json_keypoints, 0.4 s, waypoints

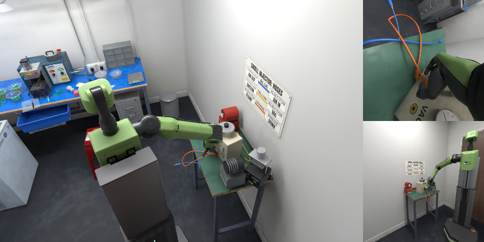R 163 -629 849, -25 -52 -81, 96 -2 -28, 15, tips 18 26 106, 17 68 108, 7 44 74, -10 40 66. Base. Camera -751 49 2131, 69 -33 -65, -49 -87 -7
{"arm": {"points": [192.9, -566.7, 946.9, 146.3, -629.0, 854.0, 179.5, -629.8, 844.3], "thumb": [17.6, 26.0, 106.3], "index": [17.2, 67.6, 107.7], "middle": [6.6, 43.6, 74.2], "ring": [-10.3, 39.8, 66.3]}, "base": [0.0, 0.0, 0.000]}

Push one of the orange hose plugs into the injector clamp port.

{"arm": {"points": [203.5, -556.5, 962.1, 151.8, -625.8, 877.1, 184.5, -626.7, 865.1], "thumb": [17.6, 26.1, 106.3], "index": [17.0, 68.0, 107.6], "middle": [6.6, 43.6, 73.5], "ring": [-10.3, 39.8, 66.4]}}
